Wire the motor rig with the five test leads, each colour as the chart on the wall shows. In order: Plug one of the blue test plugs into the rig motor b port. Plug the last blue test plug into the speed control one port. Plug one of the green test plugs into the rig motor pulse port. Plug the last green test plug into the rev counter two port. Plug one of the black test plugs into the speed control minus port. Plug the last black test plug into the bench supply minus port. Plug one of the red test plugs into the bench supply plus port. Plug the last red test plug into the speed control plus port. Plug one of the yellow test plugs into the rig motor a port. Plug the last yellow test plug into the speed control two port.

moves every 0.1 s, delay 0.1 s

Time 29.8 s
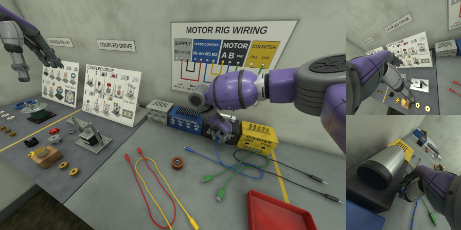C536 R552600339500600499591500459006t513535624i523558625m506555625r489543556e577523302 L420522326500600500517500401096t515512623i521394624m504394625r487393622e394528262

R499502499500504500500t502503499i500500499m500502499r501497506
R499503499500506500500t501497500i500504500m500506500r500498506
R499502499500505500500t501496500i500504500m500506500r500499506
Rt501496500m500505500r500500505
Rm500502500
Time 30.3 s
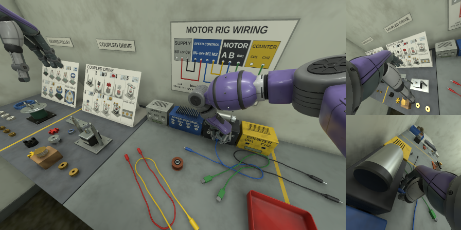C536 R552601338500600500588500453014t515532624i524562625m506561625r490541563e577524302 L420522326500600500517500401096t515512623i521394624m504394625r487393622e394528261

Rt500499500
Rt500504500i500498500m500498500
Rt500505500i500496500m500496500
Rt500505500i500496500m500496500
Rt500499500i500496500m500496500
Rt500499500i500501500m500496500
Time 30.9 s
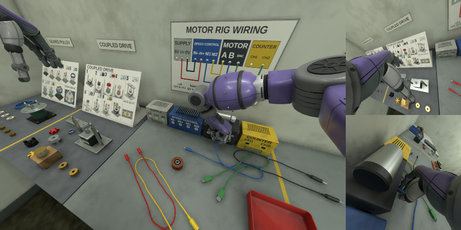C536 R552601338500600500588500453010t515534625i524560625m506559625r490541566e577524302 L420522326500600500517500401096t515512623i521394624m504394625r487393622e394528261

Ri500501500m500496501
Rm500495500
Rt501508498i499496499m500498499
Rt502522493i498490497m499492495r500500498
Rt504534485i497483493m499486491r500500497
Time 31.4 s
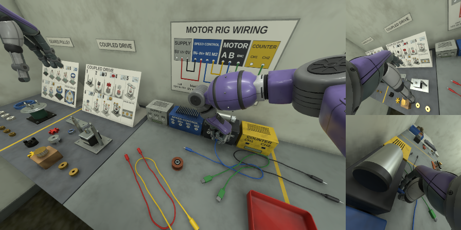C536 R552601338500600500588500453009t515533625i524559625m506555626r490541566e577524302 L420522326500600500517500401096t515512623i521394624m504394625r487393622e394528261

R501500501t505536482i497482492m499483490
R502500504r500500497
R503500508i497483493r500500497
R504500510
R504500512t507534483r500501497
